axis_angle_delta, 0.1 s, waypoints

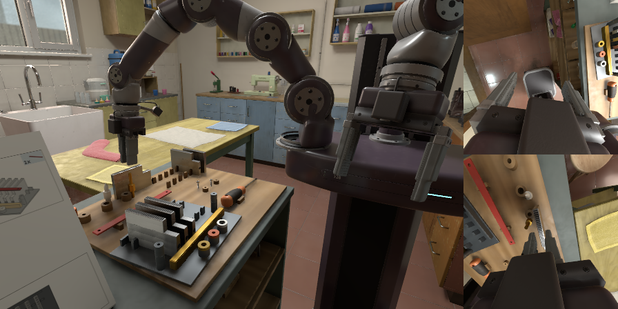R 207 -635 115, 9 -1 -100, -16 -99 -1, 20. L 288 -39 214, 27 -11 -96, -40 -92 0, 94. Base. Camera 678 -71 365, -84 -43 -33, -46 89 1

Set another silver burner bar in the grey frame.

right position: 0.0 0.0 -1.0
left position: 0.0 0.0 0.0; rotation: 0.39 0.84 0.38 0.4
base: 0.1 0.0 0.0
